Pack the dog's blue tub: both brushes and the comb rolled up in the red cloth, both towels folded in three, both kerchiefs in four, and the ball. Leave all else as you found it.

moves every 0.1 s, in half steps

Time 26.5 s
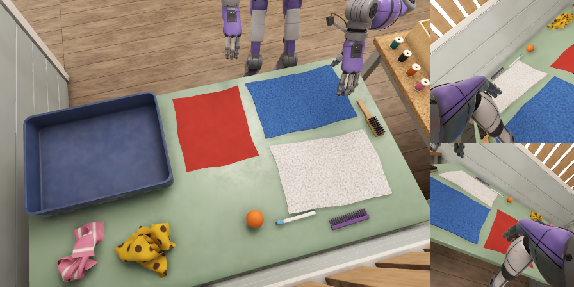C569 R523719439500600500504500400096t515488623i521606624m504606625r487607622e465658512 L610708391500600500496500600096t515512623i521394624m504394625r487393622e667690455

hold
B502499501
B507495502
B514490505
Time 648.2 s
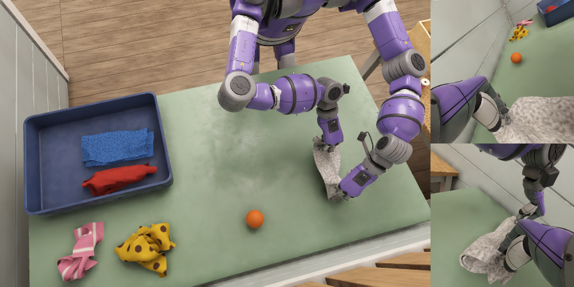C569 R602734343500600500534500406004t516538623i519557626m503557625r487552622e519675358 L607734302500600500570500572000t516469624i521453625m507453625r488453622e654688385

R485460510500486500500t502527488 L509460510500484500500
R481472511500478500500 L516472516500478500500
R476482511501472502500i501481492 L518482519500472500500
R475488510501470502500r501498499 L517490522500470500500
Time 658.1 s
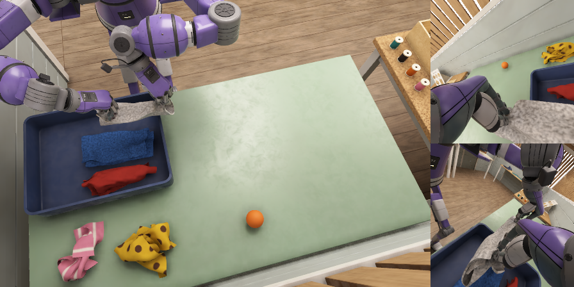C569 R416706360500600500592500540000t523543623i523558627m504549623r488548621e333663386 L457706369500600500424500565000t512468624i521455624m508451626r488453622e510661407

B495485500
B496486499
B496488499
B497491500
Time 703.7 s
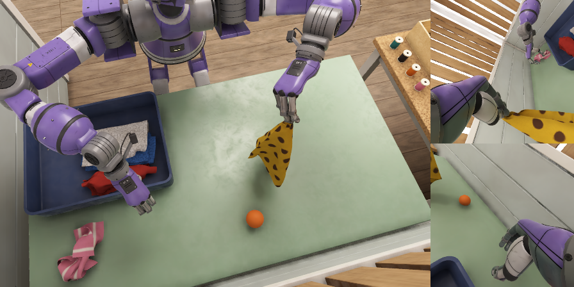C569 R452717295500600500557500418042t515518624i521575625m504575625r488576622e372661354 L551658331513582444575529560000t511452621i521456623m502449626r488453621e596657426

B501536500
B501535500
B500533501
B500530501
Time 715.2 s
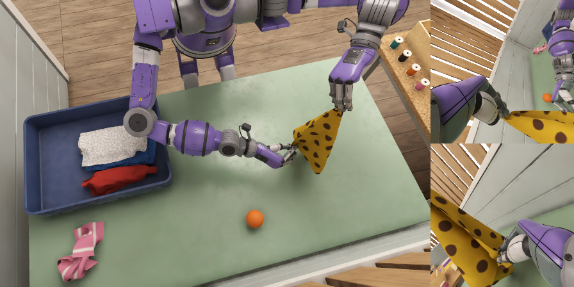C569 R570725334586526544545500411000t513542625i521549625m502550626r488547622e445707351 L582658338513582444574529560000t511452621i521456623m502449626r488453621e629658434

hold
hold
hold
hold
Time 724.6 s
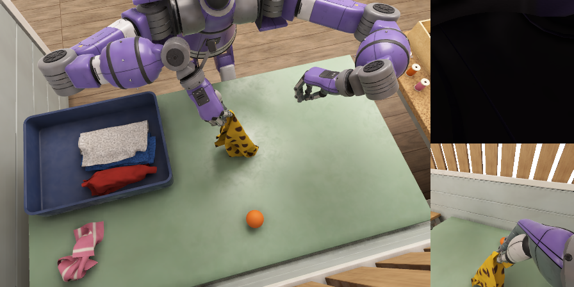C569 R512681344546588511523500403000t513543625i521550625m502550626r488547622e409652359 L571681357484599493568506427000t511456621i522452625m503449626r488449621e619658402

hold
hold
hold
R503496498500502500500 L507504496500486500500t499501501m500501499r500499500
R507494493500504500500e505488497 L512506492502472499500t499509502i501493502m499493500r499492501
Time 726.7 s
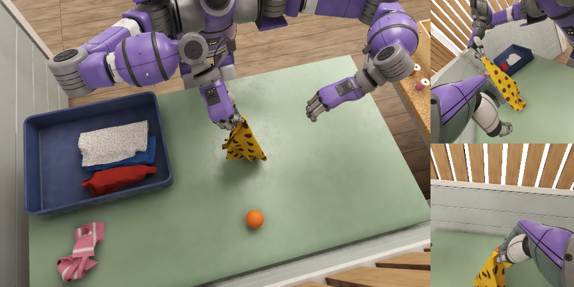C569 R519673336549587499503497400000t513543625i521550625m502549626r488547622e420644354 L582689350493599493596509526041t515481624i521425626m504425625r487425622e628662424

R510492493499508498500 L507512496503466501500
R510492493499508498500 L507512496503466501500
R509490492497508499500 L504512495504466502500
R509490492497510499500 L501510494504468502500
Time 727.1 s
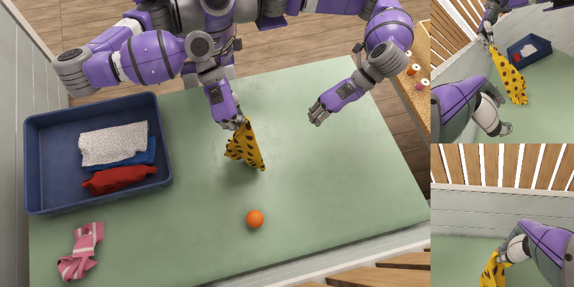C569 R522671334549587495497496400000t513543625i521550625m502549626r488547622e424643353 L583692349494600494586508550041t515481624i521425626m504425625r487425622e629663429

R509492492499510498500 L501512497502466503500
R510492493499508498500 L501512497502466503500
R508492494497508499500 L501512497501466504500
R508492494496508498500 L502510496502466506500
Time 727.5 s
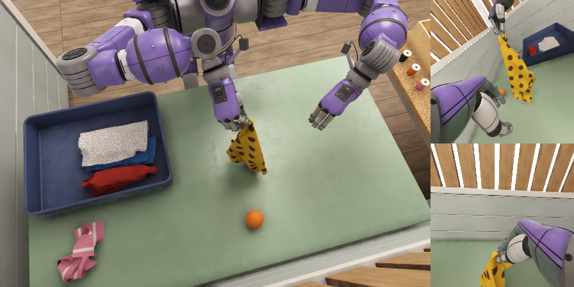C569 R523669332550586490491494401000t513543625i521550625m502549625r488547622e428641352 L583694348493600494570509571041t515481624i521425626m504425625r487425622e630664434

R508492494496508498500 L503510498502466506500
R507494496497506499500 L501512497500468507500
R507494496497506499500 L499512498500468507500
R507494496497508499500 L502512499500466507500
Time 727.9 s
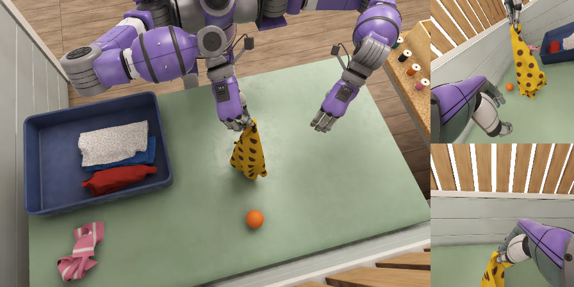C569 R525668331550585486485492401000t513543625i521550625m502549625r488547622e431639351 L583697347489599493549512586041t515481624i521425626m504425625r487425622e630665438

R507494496496508498500 L502510499500468507500
R507494496496508498500e513488501 L502510499498468508500
R507494496497508499500e513486501 L502512499500468510500
R507494496497508499500 L502512499500466510500
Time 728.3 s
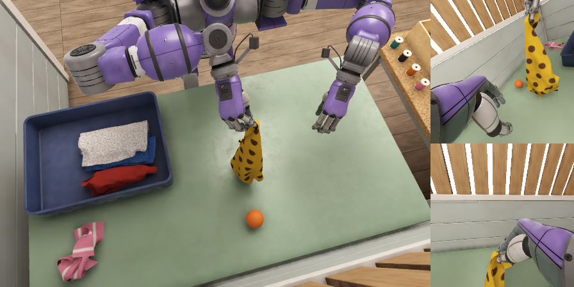C569 R526667329550585481479490403000t513542625i521550625m502549625r488547622e434637351 L583699347485598489526514596041t515481624i521425626m504425625r487425622e630666441

R509492496496508498500 L502512499500466510500
R508494494496508498500 L500512500500468510500
R507494496496508498500 L500514500498468511500
R507492496494508499500 L502514499496468512500
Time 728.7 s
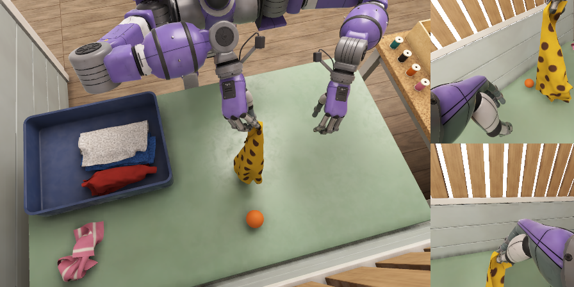C569 R528665328550583475474487404000t513542625i521550625m502549625r488547622e437635350 L583702346480597484500516599041t515481624i521425626m504425625r487425622e630667444

R508492494494510499500 L503516501497468514500
R511492495496512498500 L501516502497470517500
R512492492496512498500 L501518502495472518500
R513490491494512499500 L501518502493474519500
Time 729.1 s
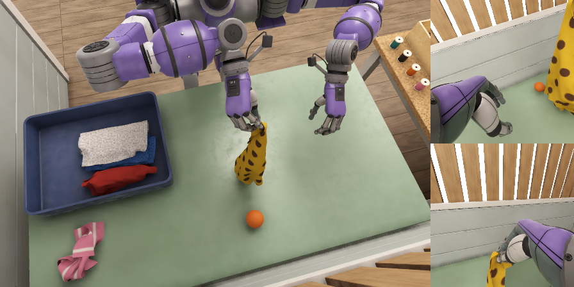C569 R530663327548582469466485407000t514542625i521550625m503549625r488547622e442633350 L584705346473593476476517595041t515481624i521425626m504425625r487425622e630668446

R513490491494514499500 L502522503491476523500
R516490492493514497500 L502522503489480527500
R515490490493514497500 L499522506489484529500
R513492491494512499500 L498520508489486529500
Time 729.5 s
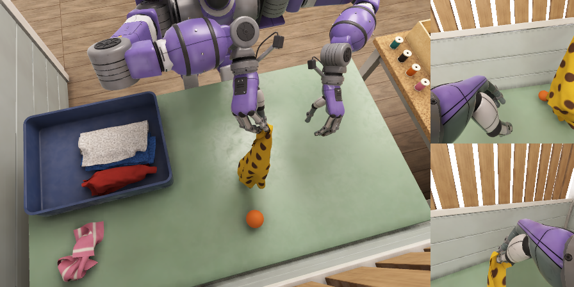C569 R533661324546579460456481412000t514542625i521550625m503549625r488547622e449631350 L583709347460585465458518589041t515481624i521425626m504425625r487425622e630669451

R512492492494512499500m502491496 L498518508489486529500
R512492492494512499500e526484506 L497518509490488531500
R512494492496510498500e525490505 L497516509490490531500
R510494493496510498500e524494503 L497516509489490529500
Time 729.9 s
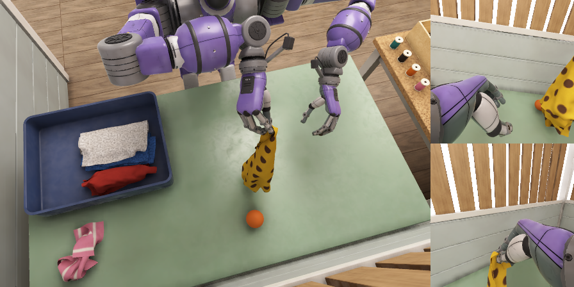C569 R536659322543577454449478417000t514542626i521549625m502548626r488547622e455629351 L582713348446571454446514583041t515481624i521425626m504425625r487425622e629669457

R510494493496510501500 L494516509490490531500
R512494492496510501500e516496502 L494516509490492531500e496512515
R512494492496510498500e524496503 L495518511488492532500
R510494493496510498500 L495514511487492531500
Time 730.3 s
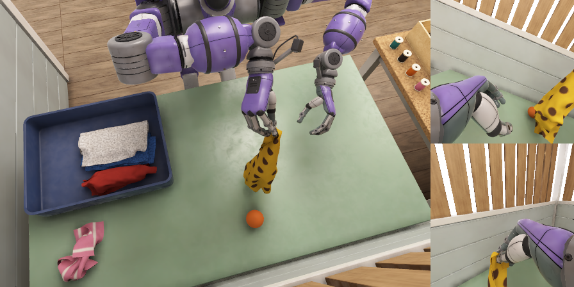C569 R538658320540576448443476422000t514542626i521549625m502548626r488547622e460628351 L580716350435552445439507579041t515481624i521425626m504425625r487425622e628671460

R508494494497508499500e513496501 L497512509491492526500e497518509
R507498496497506499500 L496510505493496519500e493526512
R507496496497506499500 L495506503495498513500e493526512
R505496497497506499500 L496504505498498508500
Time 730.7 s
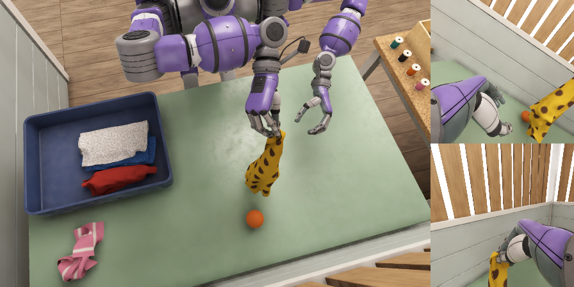C569 R539657319537574445438475425000t514542626i521549625m502548626r488547622e464627352 L579717351430539440435502576041t515481624i521425626m504425625r487425622e627676462

hold
hold
R499500498 L500500500
hold
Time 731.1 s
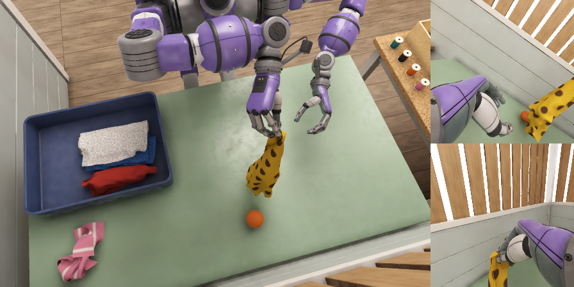C569 R540657319537574444437475426000t514542626i521549625m502548626r488547622e465627352 L579717352430538439435501576041t515481624i521425626m504425625r487425622e627676463

hold
hold
hold
hold
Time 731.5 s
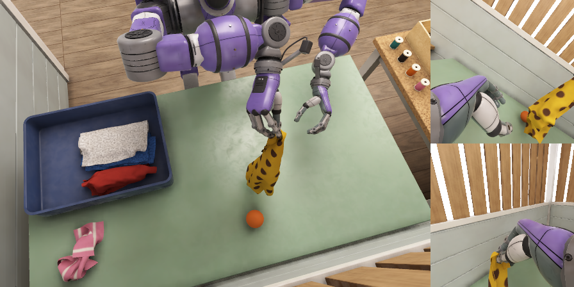C569 R540657318537574444437475426000t514542626i521549625m502548626r488547622e465627352 L579717352430538439435501576041t515481624i521425626m504425625r487425622e627676463

hold
hold
hold
hold
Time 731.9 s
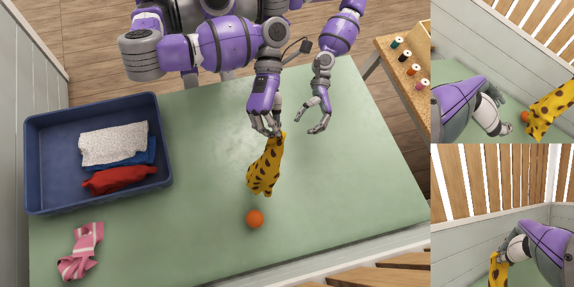C569 R540657318537574444437475426000t514542626i521549625m502548626r488547622e465627352 L579717352430538439435501576041t515481624i521425626m504425625r487425622e627676463

hold
hold
hold
hold
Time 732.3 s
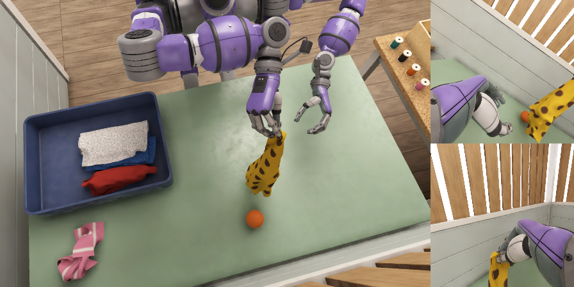C569 R540657318537574444437475426000t514542626i521550625m502548626r488547622e465627352 L579717352430538439435501576041t515481624i521425626m504425625r487425622e627676463

hold
hold
hold
hold
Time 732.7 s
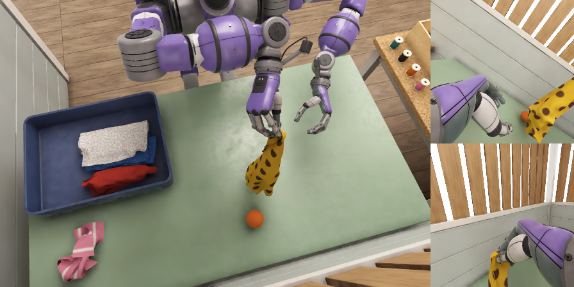C569 R540657318537574444437475426000t514542626i521550625m502548626r488547622e465627352 L579717352430538439435501576041t515481624i521425626m504425625r487425622e627676463

hold
hold
hold
hold
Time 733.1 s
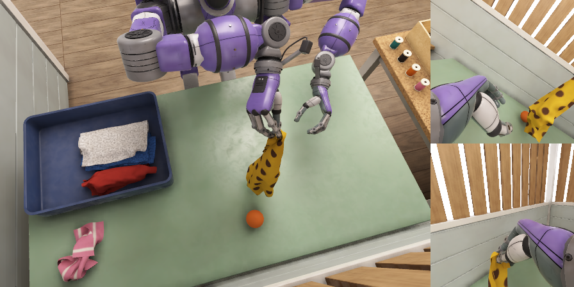C569 R540657319537574444437475426000t514542626i521550625m502548626r488547622e465627352 L579717352430538439435501576041t515481624i521425626m504425625r487425622e627676463

hold
hold
hold
hold
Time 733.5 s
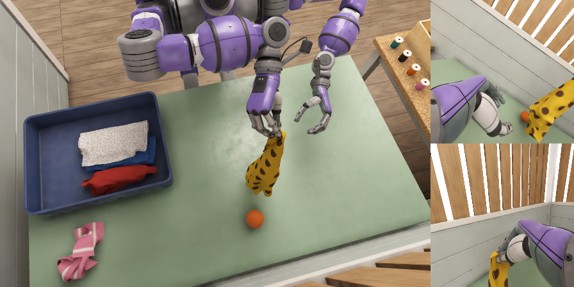C569 R540657319537574444437475426000t514542626i521550625m502548626r488547622e465627352 L579717352430538439435501576041t515481624i521425626m504425625r487425622e627676463

hold
hold
hold
hold
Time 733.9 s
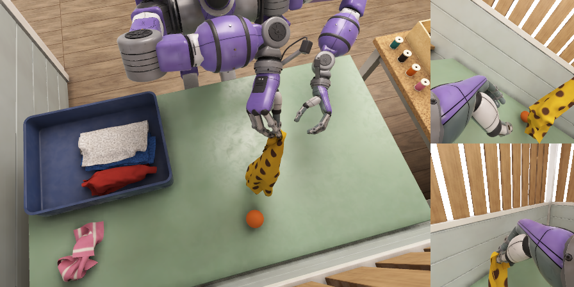C569 R540657319537574444437475426000t514542626i521550625m502548626r488547622e465627352 L579717352430538439435501576041t515481624i521425626m504425625r487425622e627676463

hold
hold
hold
hold
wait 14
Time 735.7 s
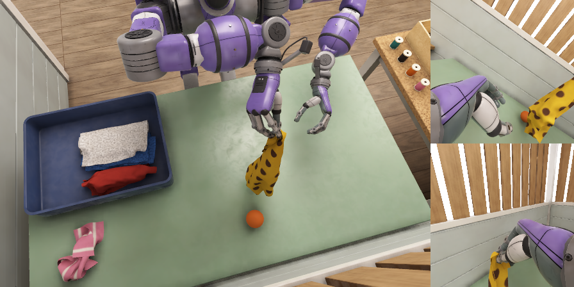C569 R540657319537574444437475426000t514542626i521550625m502548626r488547622e465627352 L579717352430538439435501576041t515481624i521425626m504425625r487425622e627676463

hold
hold
hold
hold
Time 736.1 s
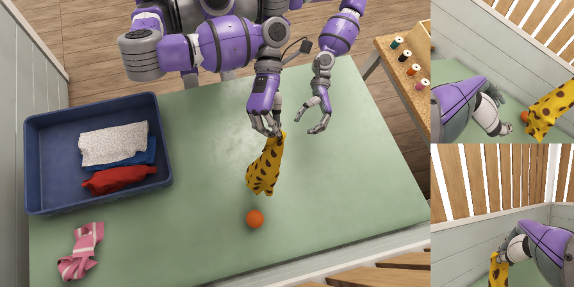C569 R540657319537574444437475426000t514542626i521550625m502548626r488547622e465627352 L579717352430538439435501576041t515481624i521425626m504425625r487425622e627676463

hold
hold
hold
hold
hold
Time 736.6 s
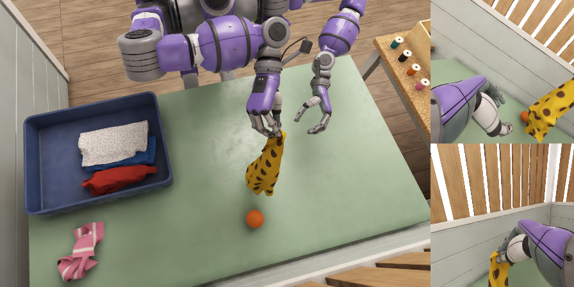C569 R540657319537574444437475426000t514542626i521550625m502548626r488547622e465627352 L579717352430538439435501576041t515481624i521425626m504425625r487425622e627676463

hold
hold
hold
hold
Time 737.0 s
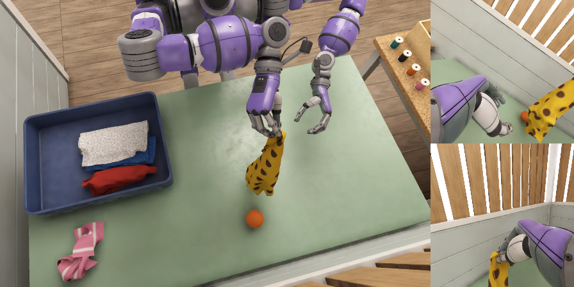C569 R540657319537574444437475426000t514542626i521550625m502548626r488547622e465627352 L579717352430538439435501576041t515481624i521425626m504425625r487425622e627676463

hold
hold
hold
hold
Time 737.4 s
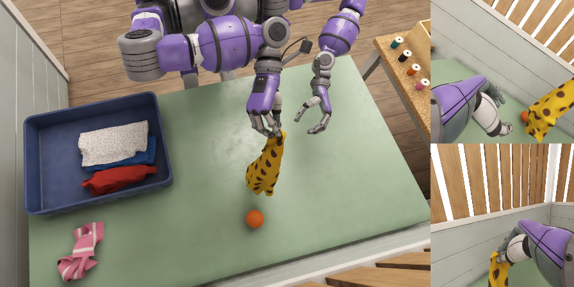C569 R540657319537574444437475426000t514542626i521550625m502548626r488547622e465627352 L579717352430538439435501576041t515481624i521425626m504425625r487425622e627676463

hold
hold
hold
hold
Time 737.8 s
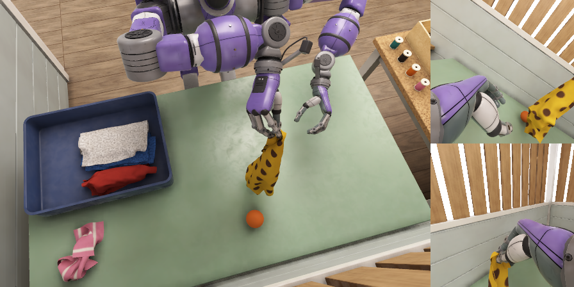C569 R540657319537574444437475426000t514542626i521550625m502548626r488547622e465627352 L579717352430538439435501576041t515481624i521425626m504425625r487425622e627676463

hold
hold
hold
hold
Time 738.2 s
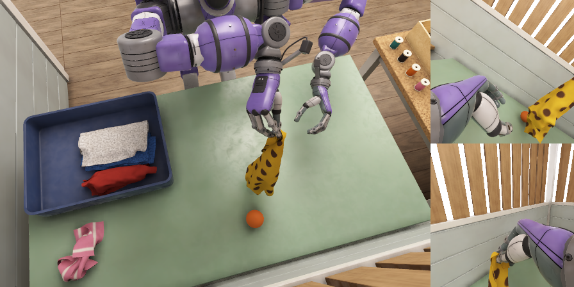C569 R540657319537574444437475426000t514542626i521550625m502548626r488547622e465627352 L579717352430538439435501576041t515481624i521425626m504425625r487425622e627676463

hold
hold
hold
hold
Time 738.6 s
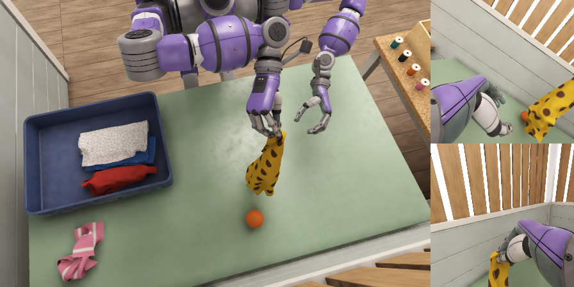C569 R540657319537574444437475426000t514542626i521550625m502548626r488547622e465627352 L579717352430538439435501576041t515481624i521425626m504425625r487425622e627676463

hold
hold
hold
hold
